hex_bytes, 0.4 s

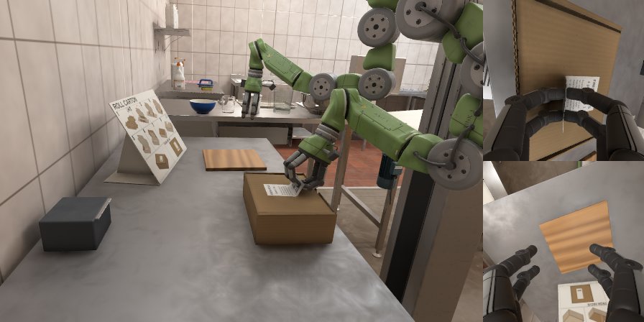R 46 229 1282, -8 100 1, -14 0 -99, 81, tips 18 -48 147, 18 49 147, -18 48 147, -18 -48 147. L 167 332 773, -43 89 -14, -88 -44 -15, 0, tips 19 9 130, 18 -4 130, -18 -6 130, -18 6 130. Base. Camera 404, 2 33 95, 100 -5 0

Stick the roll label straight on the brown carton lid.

8008008008008008005C28008008008008008008008008008008008008178107F0A367668CFFFF80084281680D7AC82880D78D83D80688C84F800800800
